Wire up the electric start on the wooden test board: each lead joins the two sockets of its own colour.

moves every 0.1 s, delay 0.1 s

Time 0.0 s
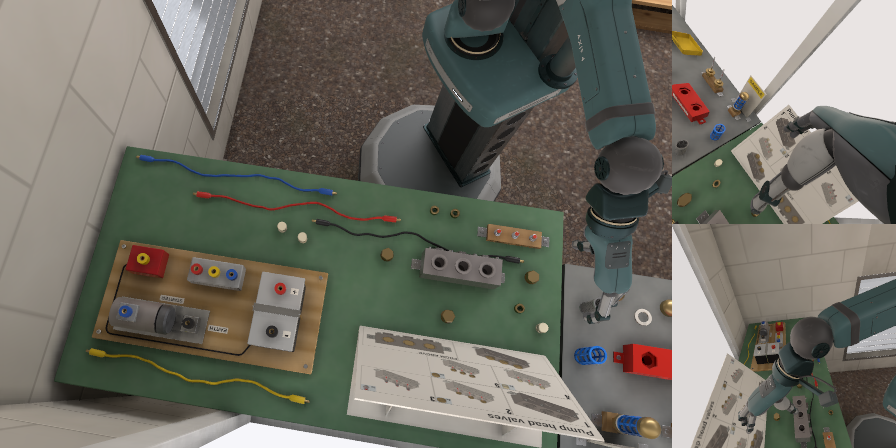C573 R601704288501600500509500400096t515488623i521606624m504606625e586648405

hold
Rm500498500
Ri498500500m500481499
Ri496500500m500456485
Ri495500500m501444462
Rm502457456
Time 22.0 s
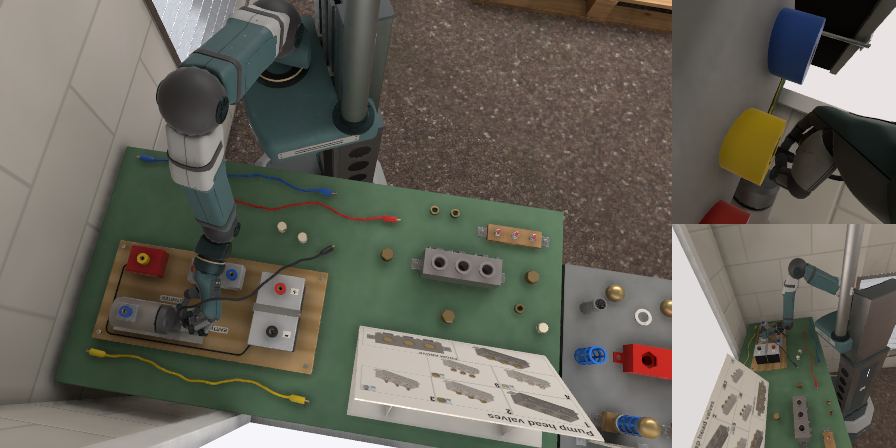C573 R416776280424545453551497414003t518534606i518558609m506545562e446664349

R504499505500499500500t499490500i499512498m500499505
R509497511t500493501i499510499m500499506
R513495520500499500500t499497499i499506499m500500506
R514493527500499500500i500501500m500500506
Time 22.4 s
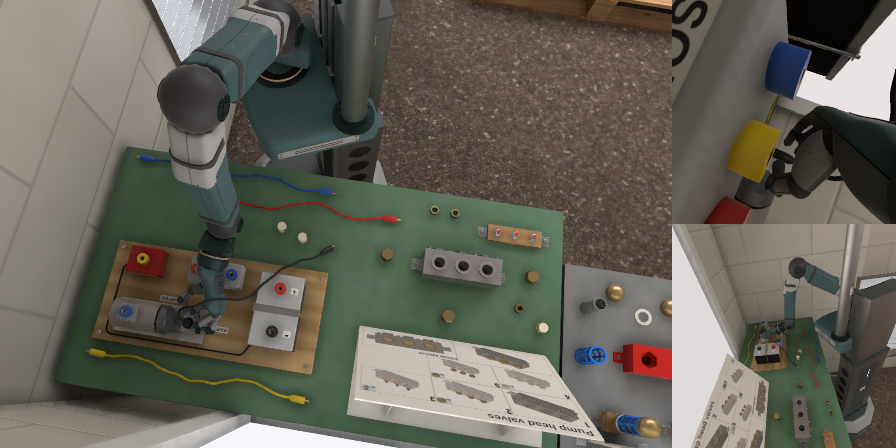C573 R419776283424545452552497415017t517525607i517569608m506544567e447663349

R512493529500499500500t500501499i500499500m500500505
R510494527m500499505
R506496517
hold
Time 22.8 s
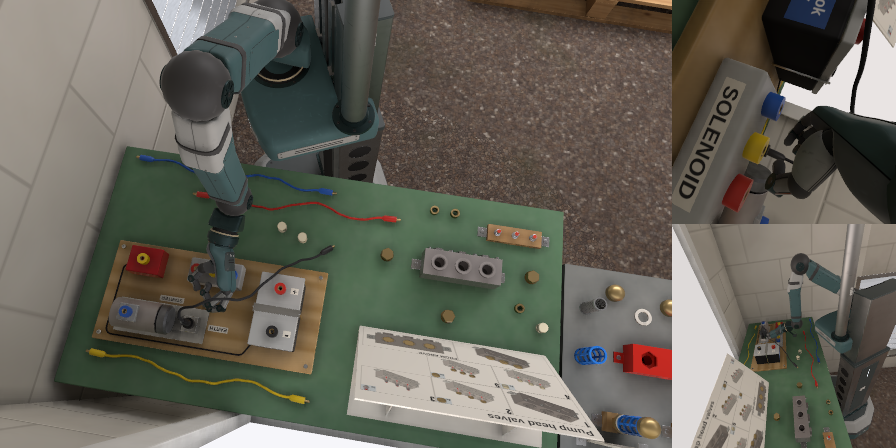C573 R425773295425545451553497416016t517525606i517568608m506544573e449659352

hold
hold
R498498513504502497500
R498495525508503494500t500502499i500497499m500500499
R502491532513504491500t500501500i500499500m499500500
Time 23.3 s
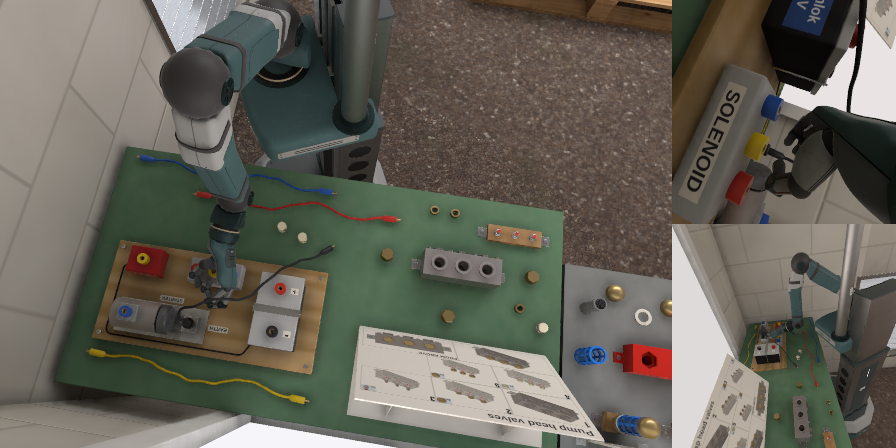C573 R424773297425547453553498415015t517525606i517568608m506543574e449657353

R507490533516504488500t500503499i500497499m500500499
R515489533520504486500t500500501i500500501m500500501
R524489533522504484500
R533488531524504483500
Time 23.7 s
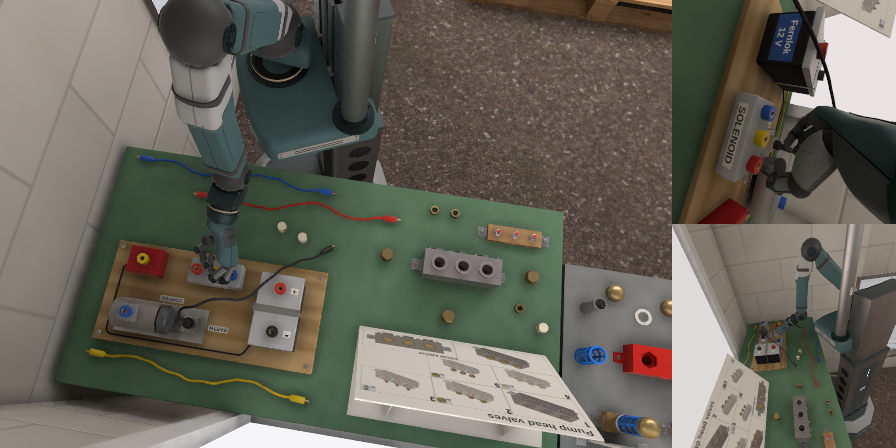C573 R428770311432567469548509413012t517527606i517566607m506543574e453642367

R540489528524504483500
R547490524523504484500
R551492521520503487500
R554494516515502489500
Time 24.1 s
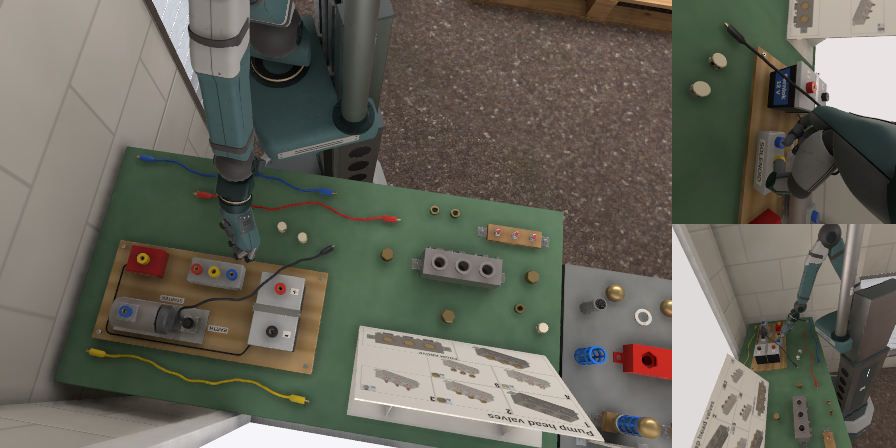C573 R445766324450587498547525416013t517527607i517567608m506543575e462632384

R556497512510501491500
R558501509505500492500
R558507505501500493500
R554517497496501492500
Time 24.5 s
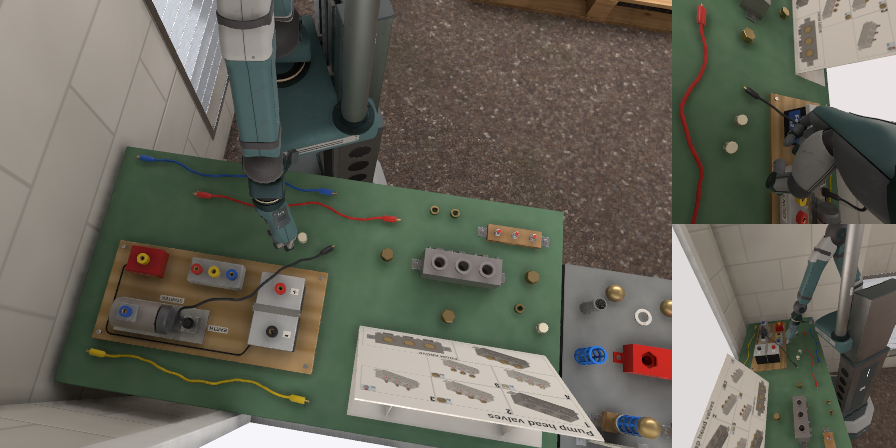C573 R467765329462592512550531419013t517527607i517567608m506543575e469630388

R546527489493502492500
R532534485491504492500
R519536485491506493500
R509533489492505494500
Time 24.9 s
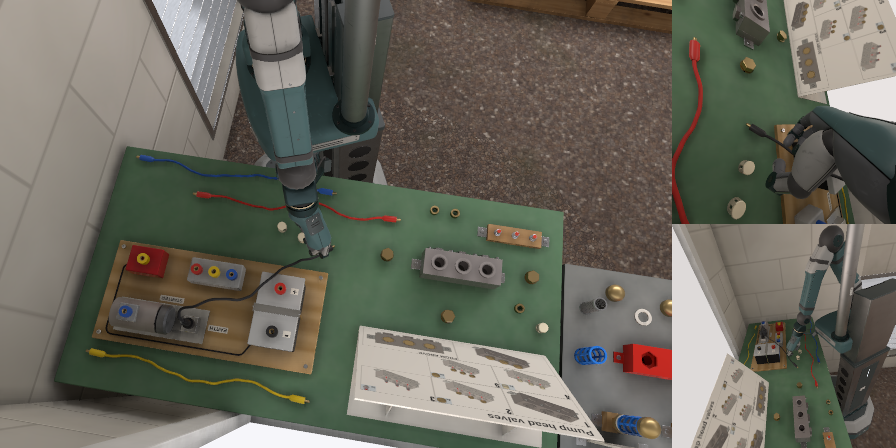C573 R484775325472596505550519416013t517527607i517567608m506543575e476635376

R504527493493504496500
R502516497
hold
hold
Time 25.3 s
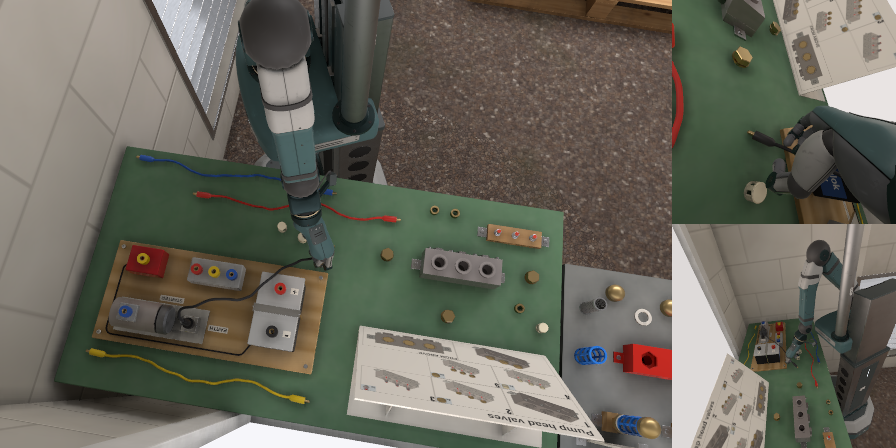C573 R486786322477597499546509411013t517527607i517567608m506543575e479644363

hold
R507503501499496501500
R514506503498492502500
R516510504498491502500
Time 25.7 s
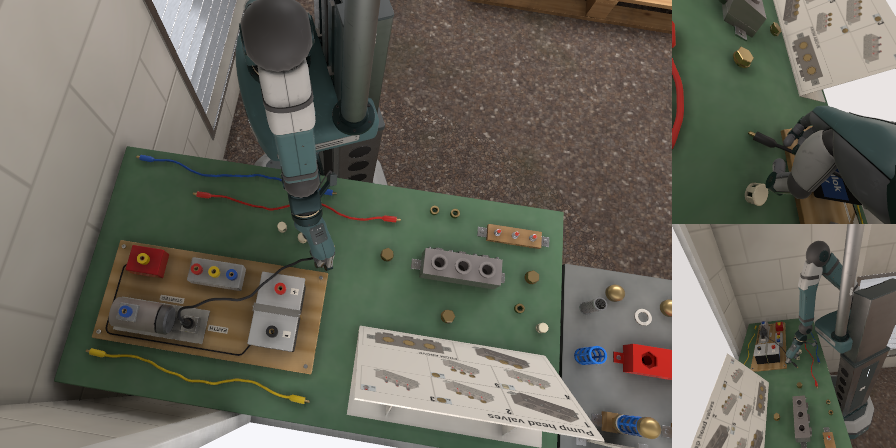C573 R487786322477597497547509412013t517527607i517567608m506543575e480645363

R514512504499492502500
R509513502
R504511501
R501506501
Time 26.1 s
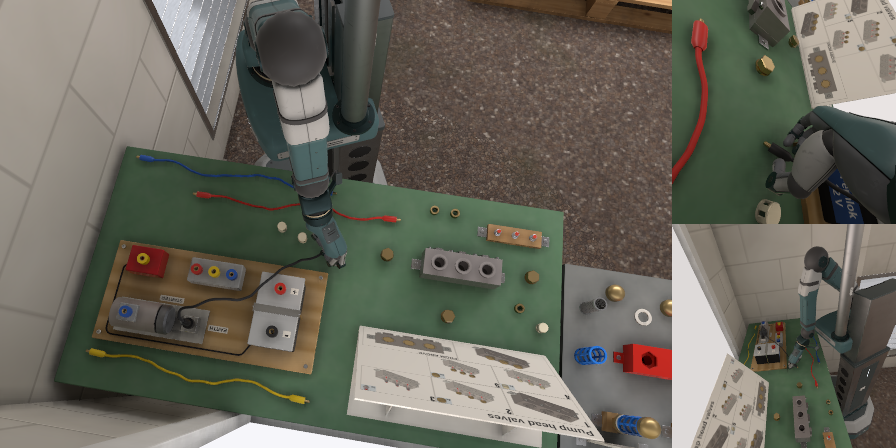C573 R492790323475597493556509418013t517527607i517567608m506543575e484649359

R500502501
hold
hold
Rt500505500i500495500
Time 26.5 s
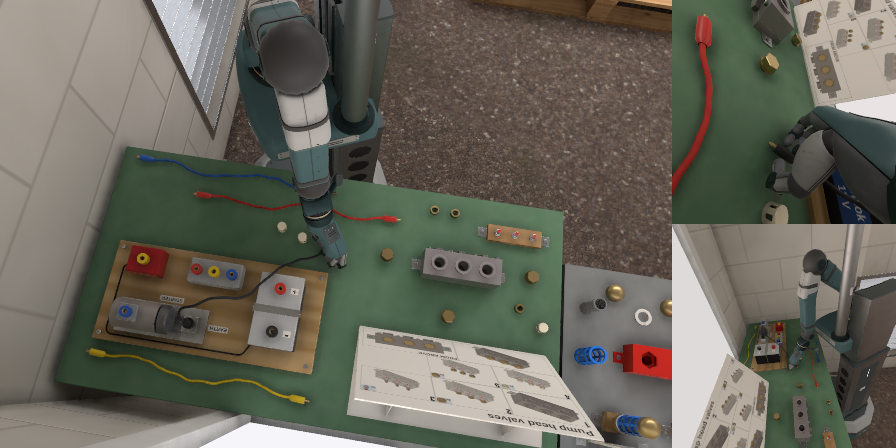C573 R493793323475597493556509418013t517527607i517567608m506543575e484651358

hold
Ri501494500
Ri501494500
Rt501502500i501494500
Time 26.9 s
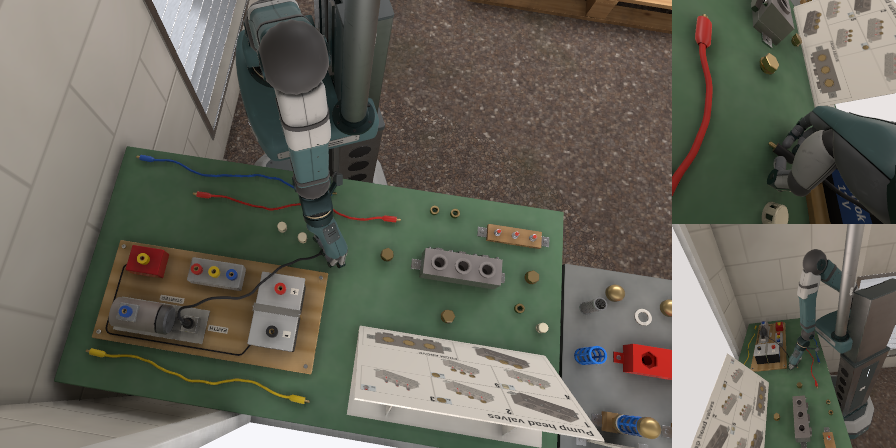C573 R493793323475597493556509418007t517531607i518562608m506543575e484651358

Rt500502500i500494500
Rt500498499i500499499
Rt500506496i501493495m500500498
R500500500t502515492i503486490m500500497
